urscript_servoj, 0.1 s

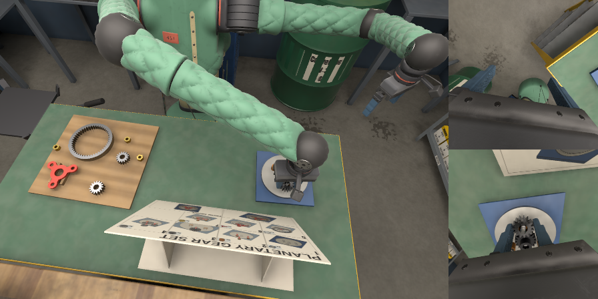R joints 116 -17 -117 63 -51 74 65, 749 395 48, -1 0 -100, 5 -100 0, 41. L joints 128 99 -103 113 -86 115 -134, 494 705 130, 0 0 -100, 50 -87 0, 110. Torso joints 480. Camera 1044 203 746, -50 -1 -86, -4 100 2
servoj([2.0225, -0.2912, -2.0344, 1.1013, -0.8873, 1.2894, 1.1383]) # right
rq_move(160) # right
servoj([2.2353, 1.7195, -1.8010, 1.9645, -1.4971, 1.9995, -2.3464]) # left
rq_move(0) # left
set_torso([0.480])

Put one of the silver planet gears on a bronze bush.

servoj([2.0147, -0.2924, -2.0392, 1.1033, -0.8922, 1.2811, 1.1400]) # right
rq_move(183) # right
